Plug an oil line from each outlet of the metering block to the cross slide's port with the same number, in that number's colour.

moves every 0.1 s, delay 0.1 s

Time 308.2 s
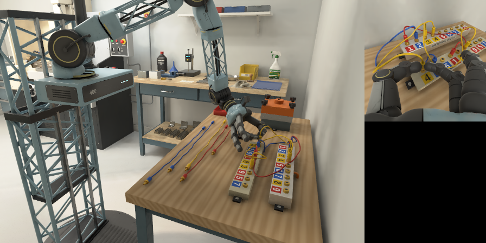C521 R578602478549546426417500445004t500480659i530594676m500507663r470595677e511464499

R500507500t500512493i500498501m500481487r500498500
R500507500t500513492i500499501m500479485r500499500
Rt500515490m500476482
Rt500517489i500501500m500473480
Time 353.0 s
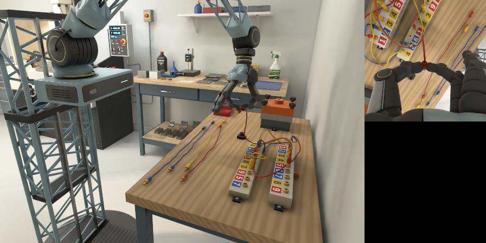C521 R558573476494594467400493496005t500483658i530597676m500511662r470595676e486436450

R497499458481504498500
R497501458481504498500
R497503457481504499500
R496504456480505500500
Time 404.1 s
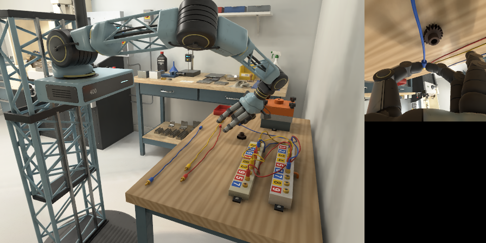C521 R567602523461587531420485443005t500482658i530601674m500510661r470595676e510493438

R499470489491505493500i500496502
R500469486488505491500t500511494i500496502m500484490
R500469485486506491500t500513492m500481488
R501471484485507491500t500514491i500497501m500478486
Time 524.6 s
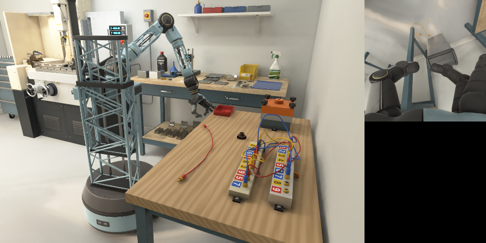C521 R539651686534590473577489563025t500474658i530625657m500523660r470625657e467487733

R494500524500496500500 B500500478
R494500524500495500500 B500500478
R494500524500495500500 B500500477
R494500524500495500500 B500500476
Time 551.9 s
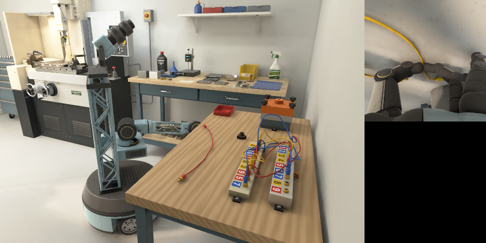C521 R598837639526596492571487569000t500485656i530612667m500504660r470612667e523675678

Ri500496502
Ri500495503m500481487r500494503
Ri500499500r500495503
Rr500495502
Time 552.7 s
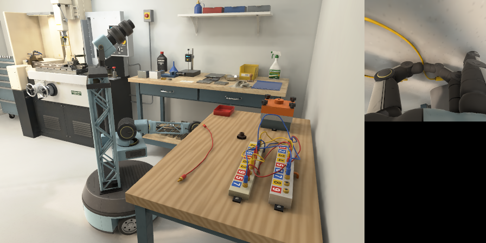C521 R598837639527596493571486569000t500485656i530606672m500504660r470598675e523674676

hold
Rr500499500
hold
R499503501
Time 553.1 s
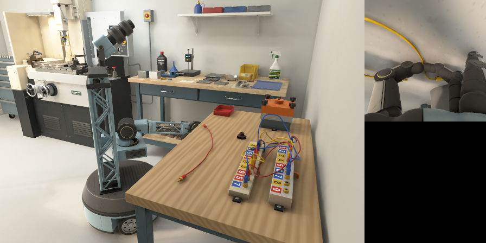C521 R598837639526596493571486569000t500485656i530608670m500504660r470594676e523674677

R499498501
R499493501e501491498
R500488501t500511494m500480486
R500484500t500508496m500484490r500500501
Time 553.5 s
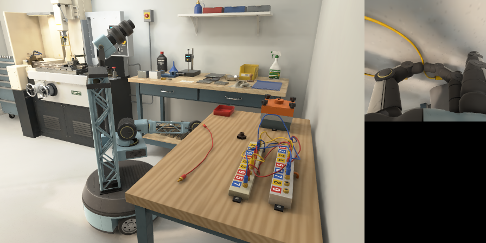C521 R598834639526596492571486569000t500485657i530608670m500505661r470594676e524671676

R500483500t500505498i500499500m500489494r500499501
R500482500r500499501
R500484500
R500490500i500496502
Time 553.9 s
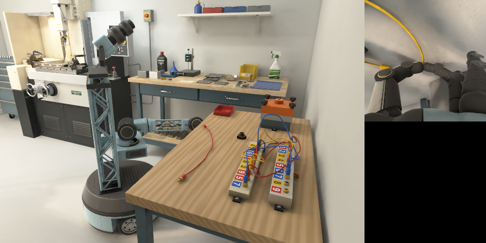C521 R598827639527596492571486569000t500485658i530606671m500504662r470594677e523664677

Ri500494503r500501499
Ri500494503
Ri500495503
Ri500495502
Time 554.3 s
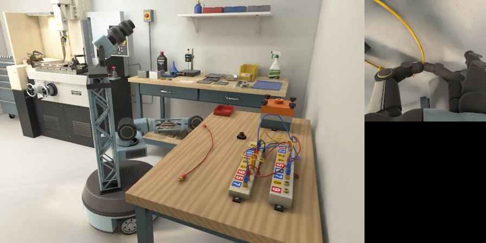C521 R598826639526596492571486569000t500485658i530600674m500504662r470594676e523663678

hold
hold
Ri500498501
hold
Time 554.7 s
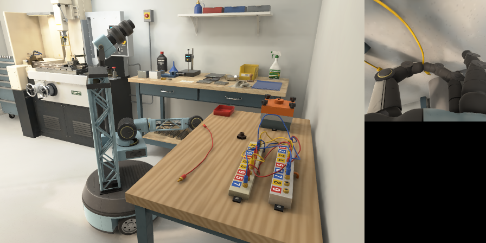C521 R598826639526596492571486569000t500485658i530596676m500504662r470594676e523664678

hold
hold
hold
hold
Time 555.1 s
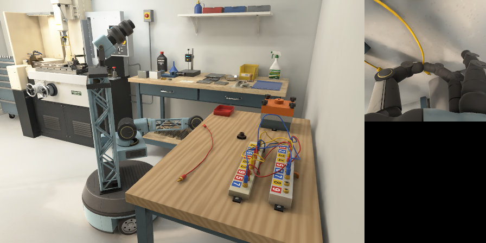C521 R598826639526596492571486569000t500485658i530595676m500504662r470594676e523664678

hold
hold
hold
hold
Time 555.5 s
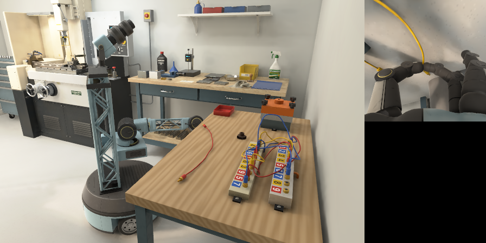C521 R598826639526596492571486569000t500485658i530595676m500504662r470594676e523664678

hold
hold
hold
hold
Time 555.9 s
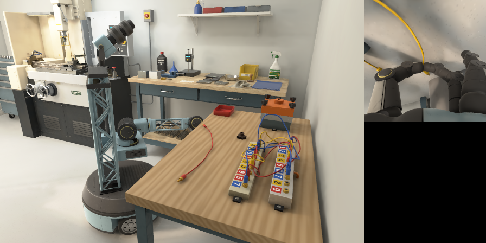C521 R598826639526596492571486569000t500485658i530595676m500504662r470594676e523664678

hold
hold
hold
hold
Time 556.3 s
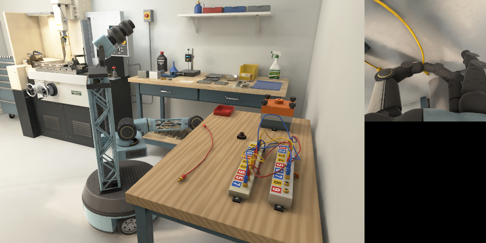C521 R598826639526596492571486569000t500485658i530595676m500504662r470594676e523664678

hold
hold
hold
hold
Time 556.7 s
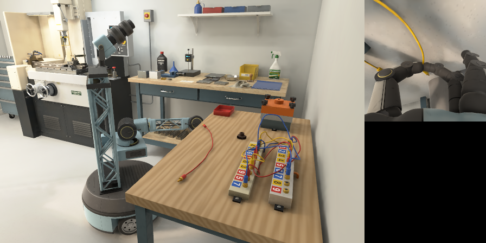C521 R598826639526596492571486569000t500485658i530595676m500504662r470594676e523664678

hold
hold
hold
hold
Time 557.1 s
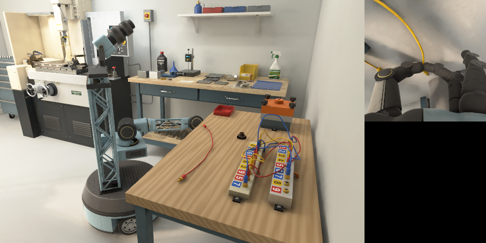C521 R598826639526596492571486569000t500485658i530595676m500504662r470594676e523664678

hold
hold
hold
hold
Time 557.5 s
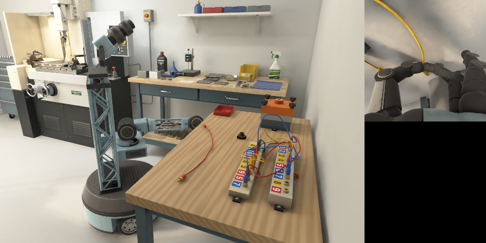C521 R598826639526596492571486569000t500485658i530595676m500504662r470594676e523664678

hold
R495497503
R489494507
R484490511
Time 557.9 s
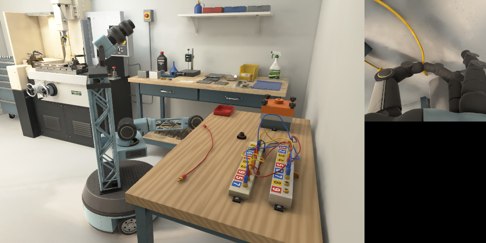C521 R596825641526596492571486569000t500485658i530595676m500504662r470594676e523660678

R479489514e500472489
R474486516e500466479
R471486517t500507497m500489492
R471486517t500508496m500487491
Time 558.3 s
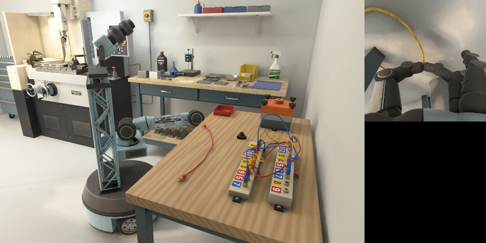C521 R585819647527596492571486569000t500485658i530595676m500504662r470594676e523646668

R473486516t500509495m500485489e497474452
R472485516t500510495m500483488e495478462
R470484519t500509495i500499500m500484489e494479472
R469482518t500508496m500486490r500499501e493478477
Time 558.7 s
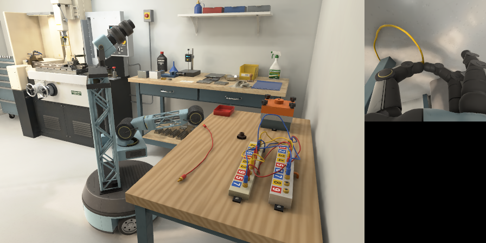C521 R575813653527596492571486569000t500485658i530595676m500504662r470594676e522638652

R469481519m500485489e493479485
R470480518t500510495m500483488e493479492
R471479518t500511494i500501500m500481486e493479497
R471478518500501501500t500512493m500480485r500501500e493478501
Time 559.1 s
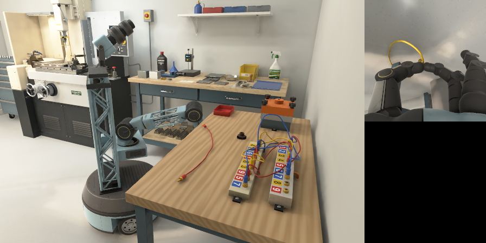C521 R561805662527596492571486569000t500485658i530594677m500504662r470594677e519629644

R472477518500502501500e492476505
R474475517500503501500e491475509
R476473517500503501500e490473512
R478470516500503501500
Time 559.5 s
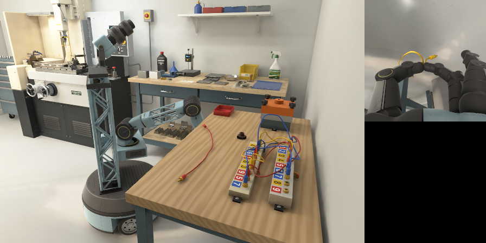C521 R550794669526596491573486567000t500486658i530595676m500504662r470595677e515619644

R480469515500504501500
R482468514500504501500
R485466514500504502500
R487464512500504502500
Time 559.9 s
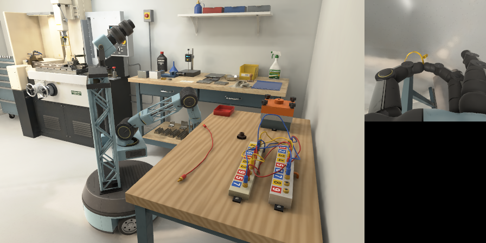C521 R540778677525596490577487562000t500486658i530595677m500504662r470595677e508602651

R489463511499504501500
R491462510500505501500
R493462509500505502500
R495461507500505502500
